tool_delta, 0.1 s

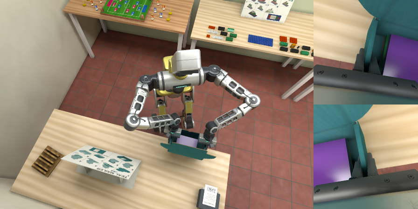R 64 1337 352, -12 87 -48, -97 0 25, 9. L 286 1335 293, -13 87 -48, -97 0 25, 9. Base. Camera 2188, -2 90 43, 100 2 0

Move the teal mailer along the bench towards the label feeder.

R500500499500500499491 L500499499500500500491 B500500446
